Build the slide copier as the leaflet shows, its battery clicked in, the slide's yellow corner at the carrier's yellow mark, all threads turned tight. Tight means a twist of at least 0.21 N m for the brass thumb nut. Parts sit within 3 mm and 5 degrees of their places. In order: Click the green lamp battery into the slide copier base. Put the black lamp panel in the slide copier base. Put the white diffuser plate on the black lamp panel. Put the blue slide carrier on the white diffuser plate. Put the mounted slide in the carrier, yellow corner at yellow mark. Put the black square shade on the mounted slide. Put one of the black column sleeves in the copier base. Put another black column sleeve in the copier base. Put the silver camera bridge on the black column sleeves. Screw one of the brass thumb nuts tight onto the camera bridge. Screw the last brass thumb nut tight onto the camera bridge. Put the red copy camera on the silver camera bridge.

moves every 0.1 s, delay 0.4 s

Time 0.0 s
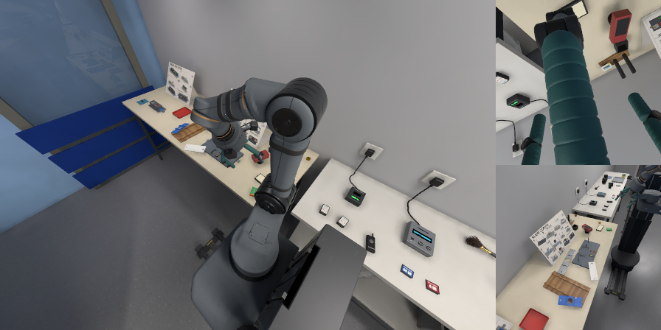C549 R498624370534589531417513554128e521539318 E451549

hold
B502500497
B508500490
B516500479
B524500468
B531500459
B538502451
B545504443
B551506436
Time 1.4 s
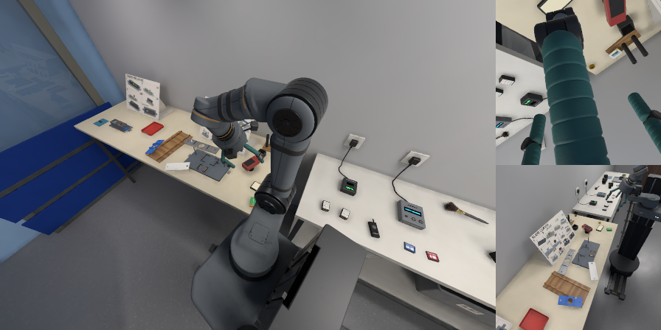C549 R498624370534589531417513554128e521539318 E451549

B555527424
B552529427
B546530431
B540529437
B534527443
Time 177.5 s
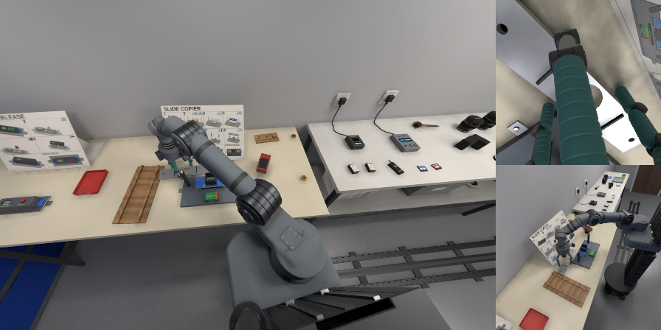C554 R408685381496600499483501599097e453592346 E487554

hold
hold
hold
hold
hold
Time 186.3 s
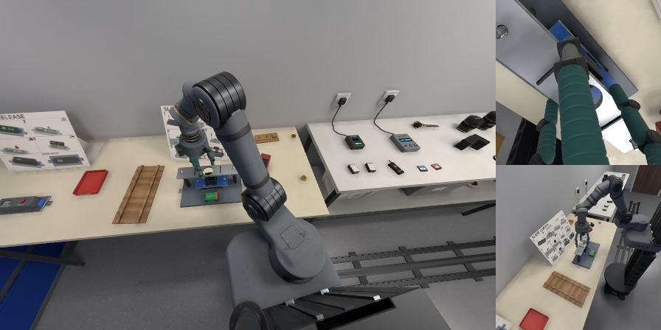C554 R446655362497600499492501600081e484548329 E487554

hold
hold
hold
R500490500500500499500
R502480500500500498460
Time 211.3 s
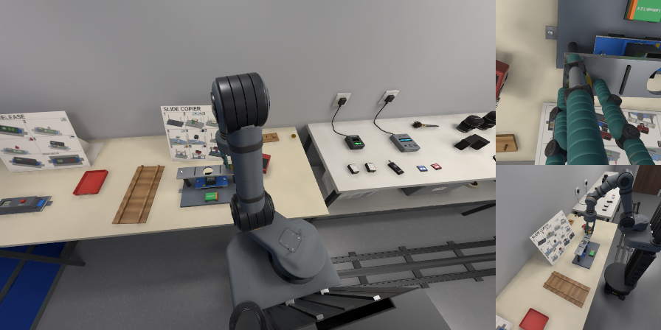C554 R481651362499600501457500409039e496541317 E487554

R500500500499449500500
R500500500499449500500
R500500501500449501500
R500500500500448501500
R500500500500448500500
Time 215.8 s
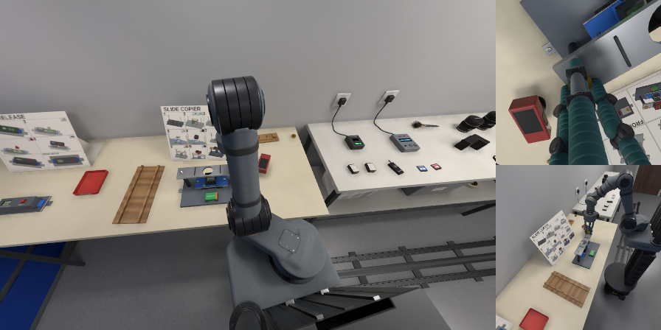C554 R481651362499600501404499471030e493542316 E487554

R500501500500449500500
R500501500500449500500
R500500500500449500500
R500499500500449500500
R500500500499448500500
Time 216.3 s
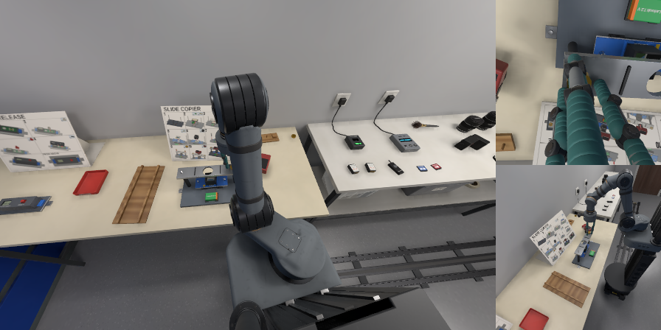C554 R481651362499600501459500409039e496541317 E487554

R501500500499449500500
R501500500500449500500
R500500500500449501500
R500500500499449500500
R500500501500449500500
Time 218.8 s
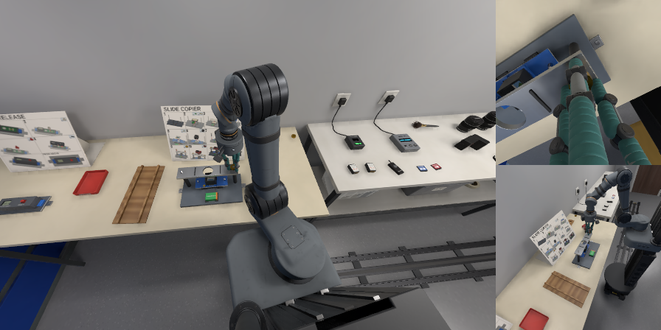C554 R482651362500600500600500508027e502540321 E487554

R499500499500552500500
R499500499500553500500
R499500499500553500500
R498501499500552500500
R498501499500552500500
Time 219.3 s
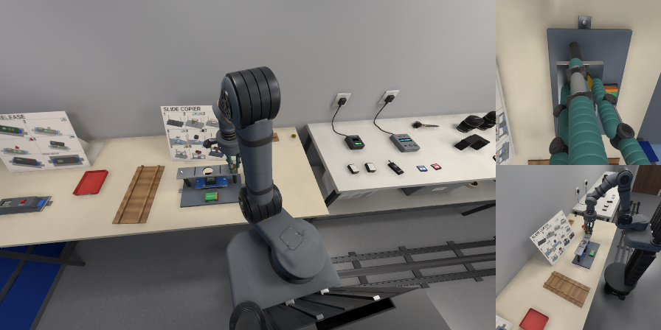C554 R482651362499600500561501420027e499541319 E487554

R498501499500552500500
R498501500500552500500
R498501500500552500500
R498501500500552500500
R498501500500548500500
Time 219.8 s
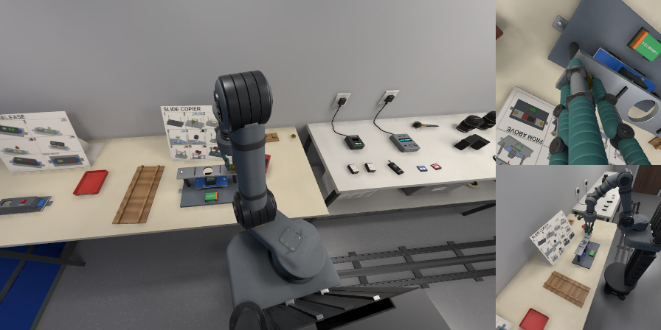C554 R482651362499600501465500406027e495541317 E487554

R498500500500530500500
hold
hold
hold
R498500500500496501511
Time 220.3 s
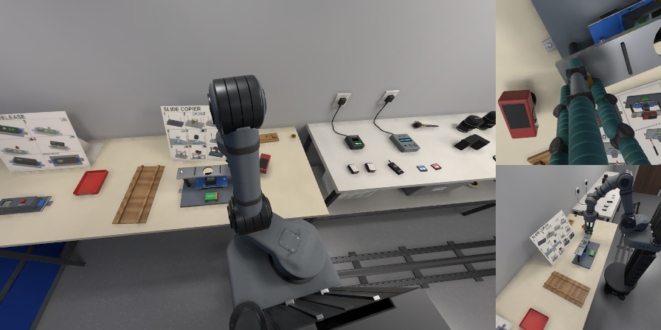C554 R482652362500600501404500473027e493542316 E487554

R498500500500489501500
R498500500500472500500
R500500500500456500500
R501500501500449500500
R500500501500448500500
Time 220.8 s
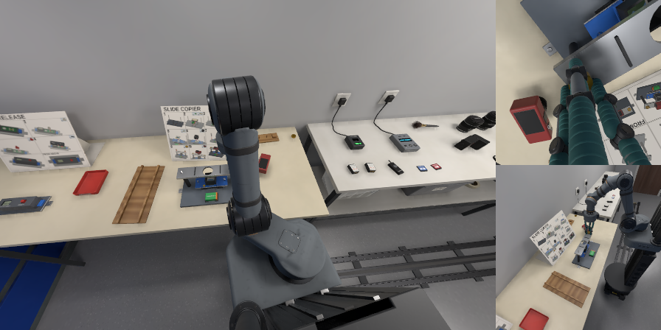C554 R482652362499600501404499473031e494542316 E487554

R500501500500449500500
R500500500500449500500
R500500500500449500500
R501500499500449500500
R500500500500449500500
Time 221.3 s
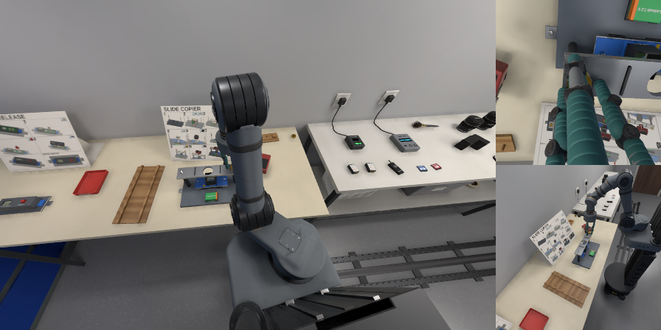C554 R481652362499600501458500409039e496541317 E487554

R500500500499448500500
R500500500499448500500
R500500500500449501500
R500500500500449501500
R500500500500449500500
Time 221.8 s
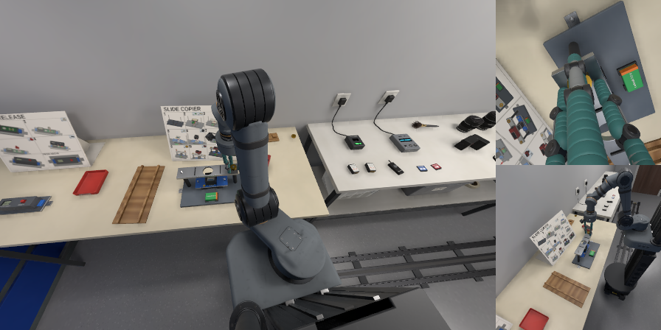C554 R481652362500600501553501415039e499541319 E487554

R500500500499449500500
R500500500499449500500
R501500501500449500500
R501500500500449500500
R500500500500448500500
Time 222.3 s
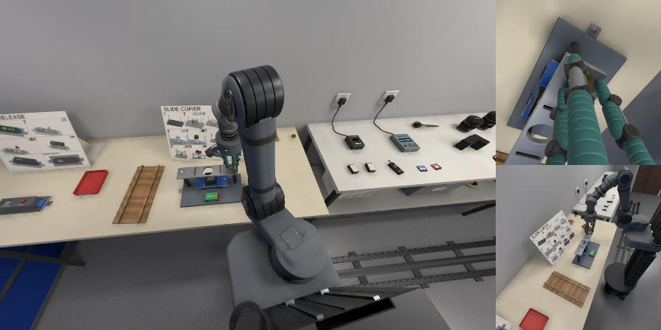C554 R481652362500600501600500498039e502540321 E487554

R500500500499448500500
R500500500499449500500
R500501501500453500500
R500500500500471500500
R500500500500490500500
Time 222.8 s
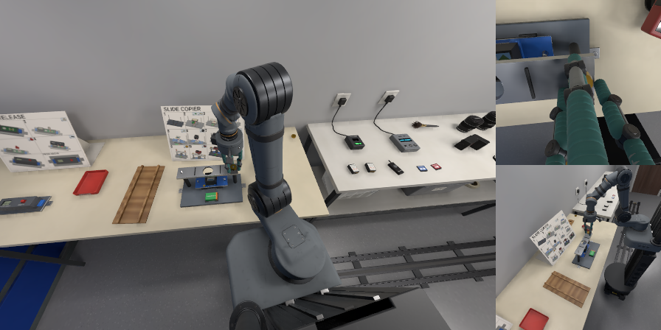C554 R481652362500600501556499583039e506540323 E487554

hold
R500500500
R500500500500501500484
R500500500500504500500
R500500500500510500500
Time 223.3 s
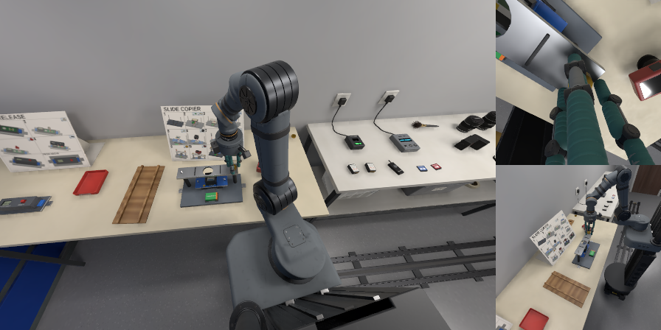C554 R481652362500600501503499600039e508540324 E487554

R500500500500526500500
R499500500500541501500
R499500500500547501500
R499500500500547500500
R499500500500547500500
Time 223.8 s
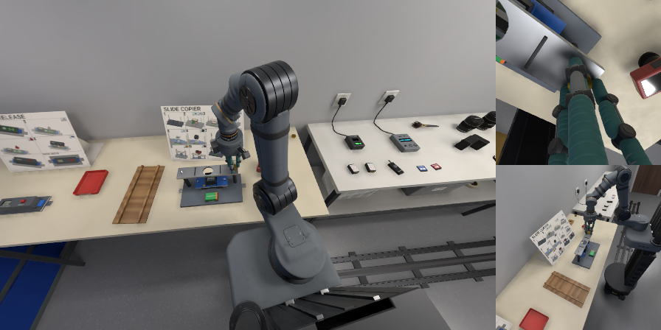C554 R482652362500600501516499599028e507540323 E487554

R499500500500548500500
R499500500500548500500
R499500500500547500500e491501494
R499500500500548500500
R499500500500548500500
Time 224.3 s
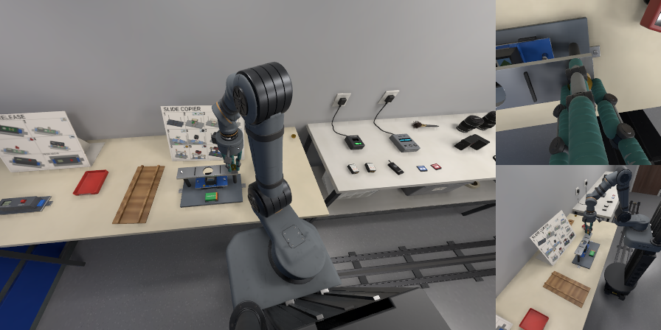C554 R482652362500600500587500549027e504540322 E487554

R499500500500548500500
R499500500501548500500
R499500500501547500500
R499500500500546500490
R499500500500539500500
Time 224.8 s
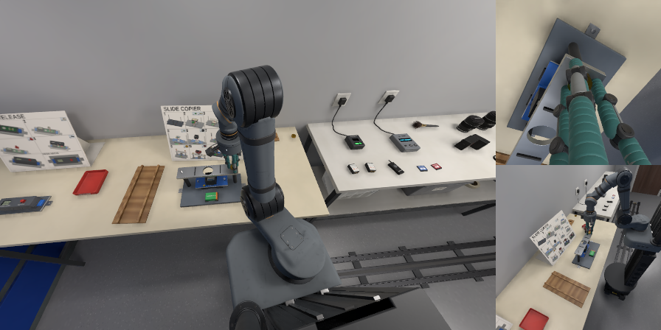C554 R482651362500600500592500460027e500541320 E487554

R499500500500532500500
R499500500500529500500
R499500500500528500500
R499500500500528500500
R499500500500528500500
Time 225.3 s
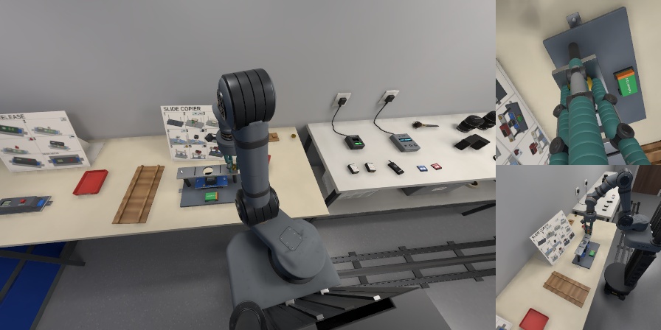C554 R482652362499600500533500406027e497541318 E487554

R499500500500521500500
R500500500500497500500
hold
hold
hold
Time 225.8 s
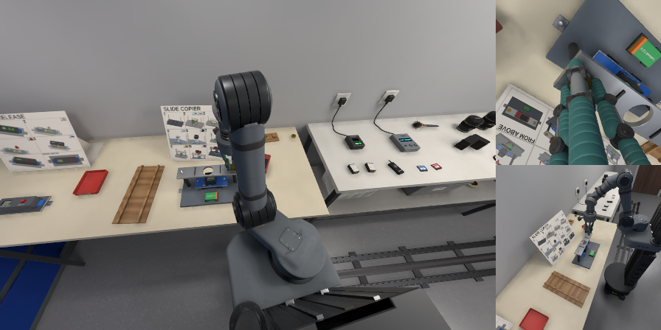C554 R482652362499600500484500401027e496541317 E487554

hold
R500500500500506500500
R500500500500514500500
R500500500500519500500
R500500500500521500500
R500500500500521500500
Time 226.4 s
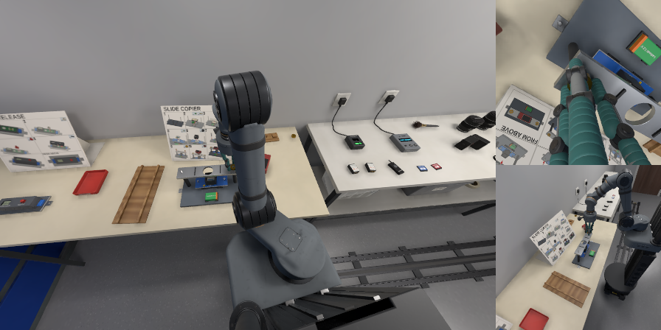C554 R482652362499600500488500401027e496541317 E487554

R500500499500519500500
R500500499500513500500
hold
hold
R499500499499507500500
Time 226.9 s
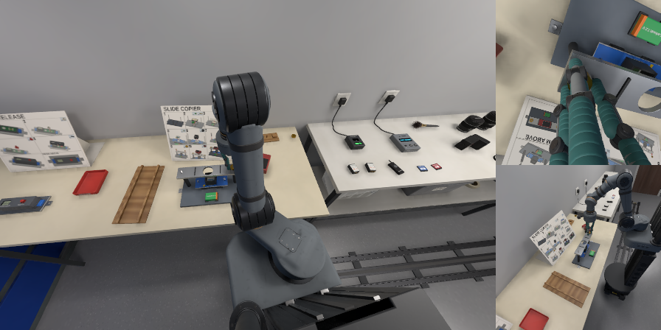C554 R482652362499600501458500409027e495541317 E487554

R499500499499513500500
R499500499500516500500
R499500499500516500500
R499500499500510501500
R499500499500504500500
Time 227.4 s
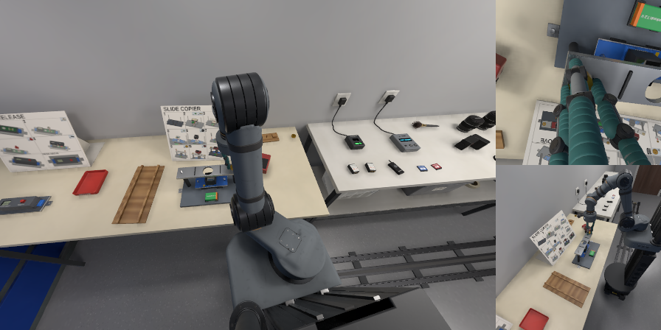C554 R482652362499600500445500417027e495542317 E487554

hold
hold
R499500500500500500512
hold
hold
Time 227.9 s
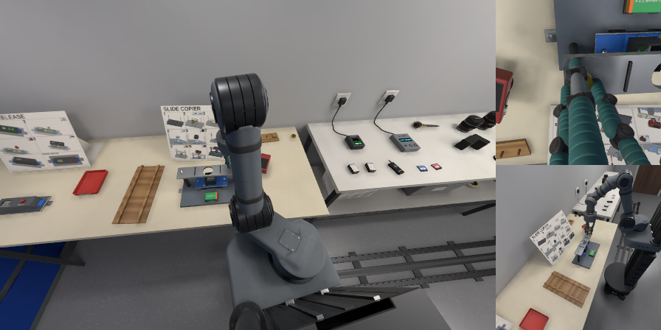C554 R482652362499600501431500427027e494542316 E487554

R499500500
hold
R500500500500496500500
R500500500500490500500
R500500500500478500500
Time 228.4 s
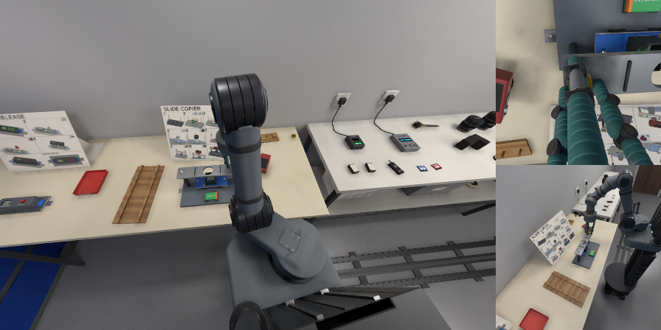C554 R482651362499600501431500428039e495542316 E487554

R500500500500466500500
R500500500500460500500
R501500500500462500500
R501500500500477500500
hold
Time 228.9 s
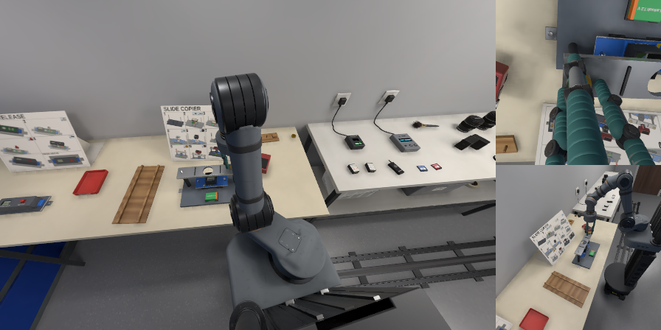C554 R481651362499600501451500413039e495541317 E487554

R500501500499499500500
hold
hold
R500500500501501500461
hold
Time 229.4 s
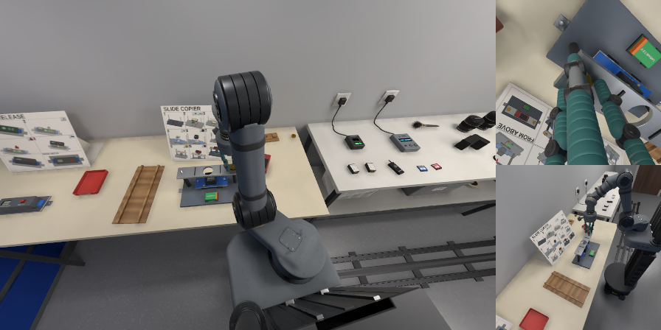C554 R482651362500600501493500400039e496541318 E487554

R500500500500500500500
hold
hold
hold
R499500500500501501500
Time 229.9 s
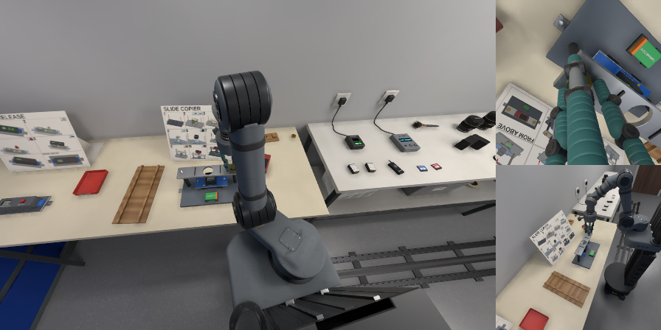C554 R482651362500600501493501400031e496541317 E487554

R499500500500508501500
R499500500500515500500
R499500500500520500500
R499500500500520500500
R499500500500520500500
